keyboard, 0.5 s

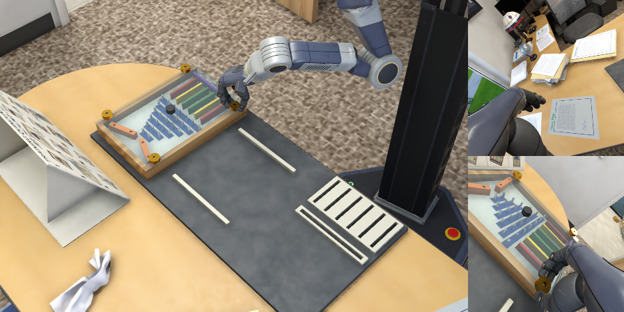R -42 1120 1140, 0 100 -1, -81 0 59, 20, tips 15 30 124, 24 64 125, 6 65 125, -10 41 57, -22 41 51. L 497 776 638, 0 100 0, 58 0 82, 96, tips 15 12 123, 21 -106 124, 4 -106 125, -13 -107 122, -28 -104 102. Base. Camera 1189, -3 76 65, 100 4 0

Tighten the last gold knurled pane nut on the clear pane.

R> d1 q15 z12 thumb -1 -15 2 index 1 11 1 middle 0 13 2 ring 0 -1 2 little 0 0 1
